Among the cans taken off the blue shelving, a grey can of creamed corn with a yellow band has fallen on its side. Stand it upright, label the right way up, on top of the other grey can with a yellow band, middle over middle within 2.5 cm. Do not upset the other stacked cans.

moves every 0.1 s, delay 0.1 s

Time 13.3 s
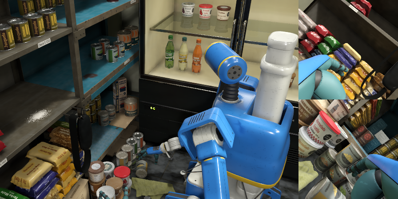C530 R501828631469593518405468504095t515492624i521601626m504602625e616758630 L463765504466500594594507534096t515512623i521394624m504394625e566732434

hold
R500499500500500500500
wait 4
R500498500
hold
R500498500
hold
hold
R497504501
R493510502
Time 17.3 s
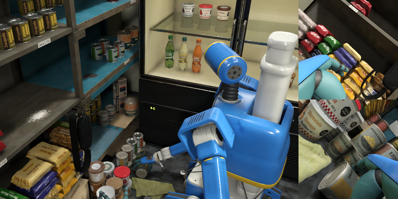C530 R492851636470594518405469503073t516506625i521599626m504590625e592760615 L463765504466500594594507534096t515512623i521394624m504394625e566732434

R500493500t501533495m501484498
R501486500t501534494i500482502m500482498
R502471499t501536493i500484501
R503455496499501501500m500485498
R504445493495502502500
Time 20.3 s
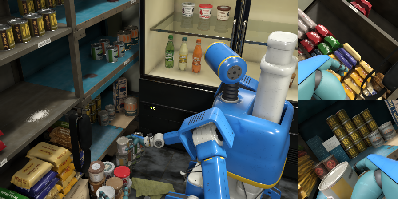C530 R463796628418522447446498584067t514508625i521591628m504590625e593758624 L463765504466500594594507534096t515512623i521394624m504394625e566732434

R494507503498501501500
R498503501
hold
Rt504535494i499487501
hold
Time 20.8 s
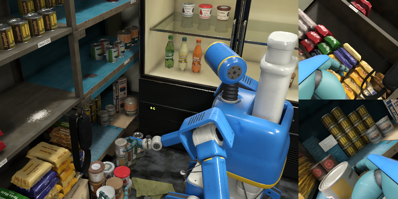C530 R461799629417519448447500585067t514508625i521591628m504590625e586756624 L463765504466500594594507534096t515512623i521394624m504394625e566732434

hold
R501500501
R502502501499500500500
R503503501498500500500
R503503500
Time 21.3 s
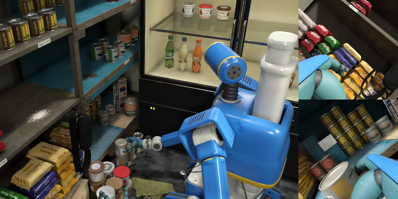C530 R461800629417519448447500585067t514508625i520591628m504590625e586756625 L463765504466500594594507534096t515512623i521394624m504394625e566732434

R502504501499500501500
R500504500
R500504500
R500503499
R501505500
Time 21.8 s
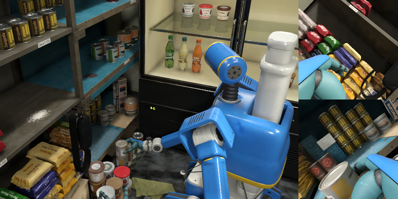C530 R461803629417517447447501584067t515508625i521591628m504590625e584755625 L463765504466500594594507534096t515512623i521394624m504394625e566732434

R501498500t504535494
hold
hold
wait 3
Rt502522498i500492501m500489499
Rt500504500i500499500m500498500
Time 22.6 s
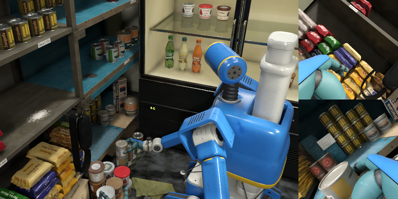C530 R461803629417517447446501584067t515508625i521591628m504590625e584755625 L463765504466500594594507534096t515512623i521394624m504394625e566732434

Rt500498500i500502500m500502500
Rt500497500i500503500m500504500
Rt501490499i500505499m500508500
Rt501484499i500508498m500513500
Rt501483498i500511497m500509500
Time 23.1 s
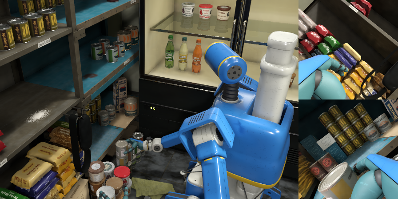C530 R461803629417517447447501585080t515501624i521595627m504596626e584755625 L463765504466500594594507534096t515512623i521394624m504394625e566732434

Rt500492499
Rt500499500
Rt500502501
R502498501
R505497503i500498501
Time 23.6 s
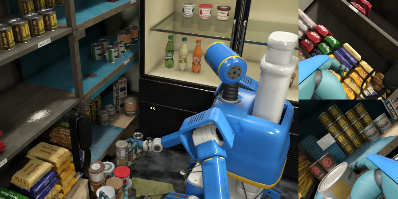C530 R461803629417517447447501585096t515490624i521605624m504603626e584755625 L463765504466500594594507534096t515512623i521394624m504394625e566732434

R511496507
R520493511
R528489514
R534483515
R537479513
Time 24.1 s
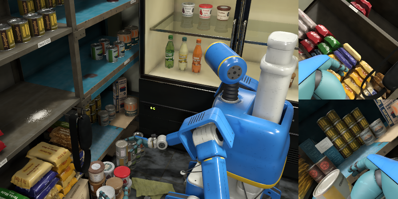C530 R469800633417518447447501585096t515490624i521603625m504603626e594757628 L463765504466500594594507534096t515512623i521394624m504394625e566732434

R538475511
R533476508
R524480505
R514487502
hold
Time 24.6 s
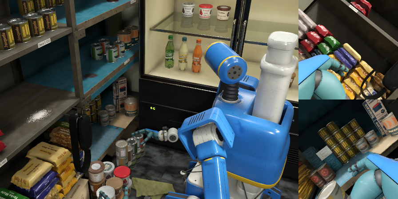C530 R486789638417518447447501585096t515490624i521603625m504603626e616757632 L463765504466500594594507534096t515512623i521394624m504394625e566732434

hold
hold
hold
hold
hold
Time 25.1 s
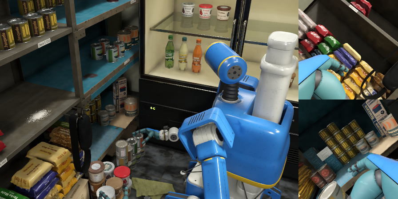C530 R487789638417517447447501585096t515490624i521603625m504603626e617757632 L463765504466500594594507534096t515512623i521394624m504394625e566732434

hold
hold
hold
hold
hold
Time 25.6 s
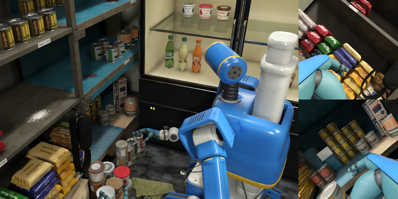C530 R487789638417517447447501585096t515490624i521603625m504603626e617757633 L463765504466500594594507534096t515512623i521394624m504394625e566732434

done
